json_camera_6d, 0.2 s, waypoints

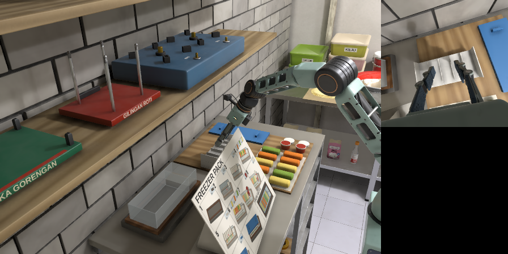R 139 47 1452, -38 68 63, 49 -43 76, 60. Base. Camera 825, -5 -89 -46
{"arm": {"position": [0.139, 0.047, 1.452], "rotation": [-0.785, -0.597, 0.163, 0.487, -0.433, 0.759], "gripper": 0.060}, "base": [0.000, 0.000, 0.000]}

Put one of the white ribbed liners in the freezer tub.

{"arm": {"position": [0.154, 0.034, 1.476], "rotation": [-0.786, -0.599, 0.153, 0.480, -0.434, 0.762], "gripper": 0.060}, "base": [-0.002, 0.030, -0.002]}
